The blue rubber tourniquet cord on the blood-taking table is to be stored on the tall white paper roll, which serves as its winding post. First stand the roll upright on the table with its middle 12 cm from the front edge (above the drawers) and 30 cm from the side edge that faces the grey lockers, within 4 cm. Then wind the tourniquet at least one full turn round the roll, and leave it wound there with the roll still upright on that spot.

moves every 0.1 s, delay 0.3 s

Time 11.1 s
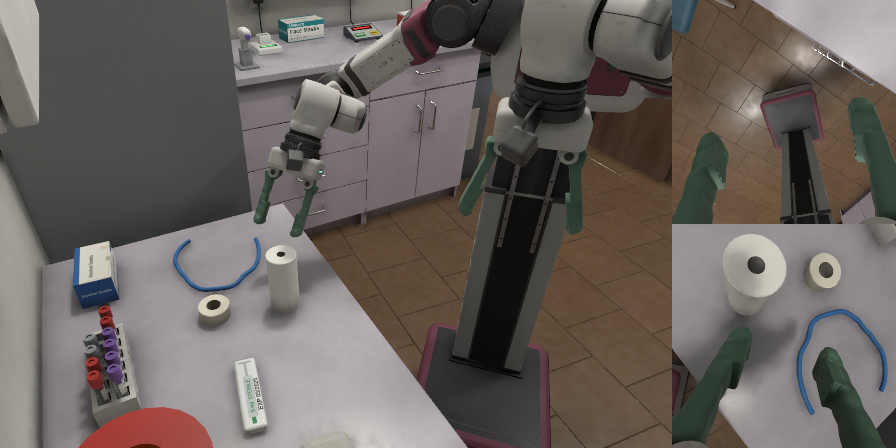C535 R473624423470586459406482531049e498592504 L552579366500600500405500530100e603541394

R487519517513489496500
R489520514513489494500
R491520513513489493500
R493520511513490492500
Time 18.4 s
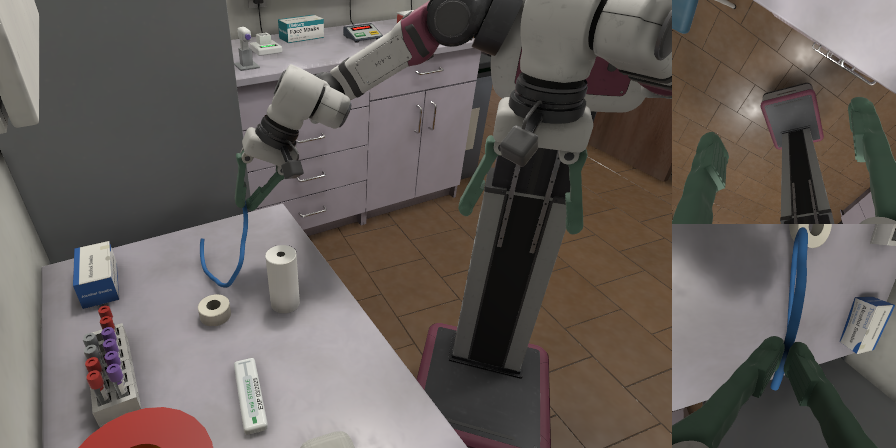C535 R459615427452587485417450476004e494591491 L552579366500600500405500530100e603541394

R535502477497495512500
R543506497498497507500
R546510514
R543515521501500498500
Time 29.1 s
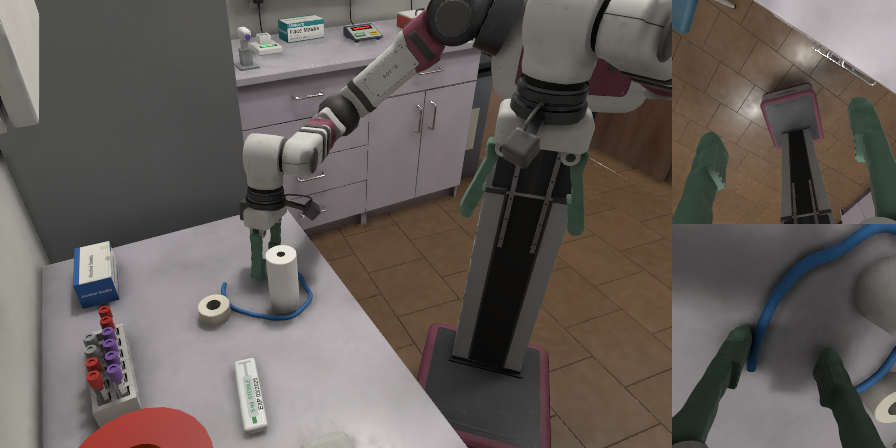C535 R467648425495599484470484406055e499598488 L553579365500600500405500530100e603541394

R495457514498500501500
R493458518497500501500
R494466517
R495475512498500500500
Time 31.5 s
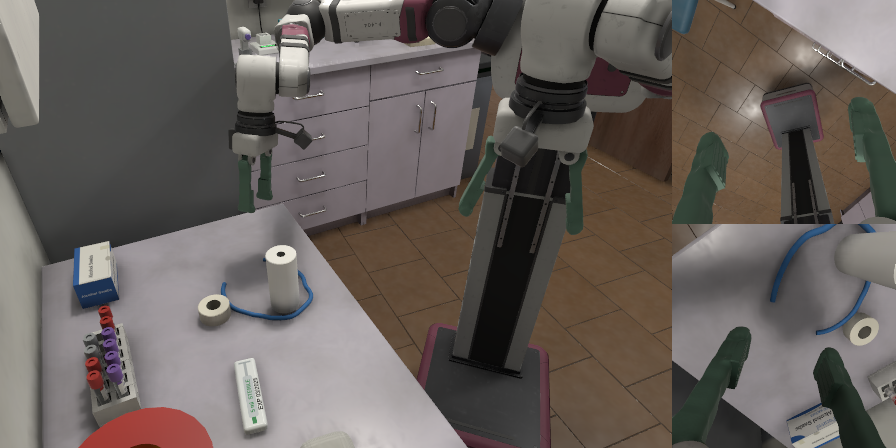C535 R463619435493598480470479407055e483557505 L552579366500600500405500530100e603541394

done
